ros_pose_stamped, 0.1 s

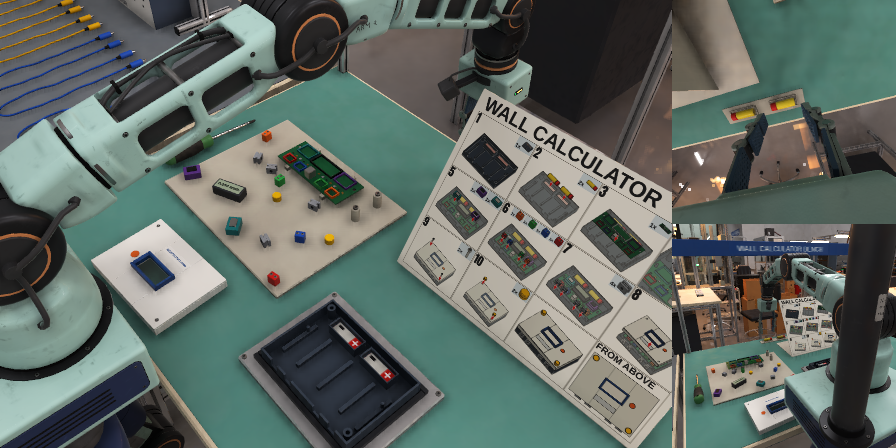R 754 -45 81, 12 -1 -99, 1 100 -1, 61. Base. Camera 14 -519 790, 44 52 -73, 76 -65 0
pose: {position: {x: 0.7537, y: -0.0452, z: 0.0810}, orientation: {x: 0.002, y: 0.998, z: -0.005, w: 0.059}}
gripper: {position: 0.0614}
base: {forward: 0.0000, left: 0.0000, turn_left: 0.000}

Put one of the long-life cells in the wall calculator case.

pose: {position: {x: 0.7552, y: -0.0465, z: 0.0640}, orientation: {x: 0.002, y: 0.998, z: -0.005, w: 0.059}}
base: {forward: -0.0002, left: -0.0002, turn_left: 0.000}
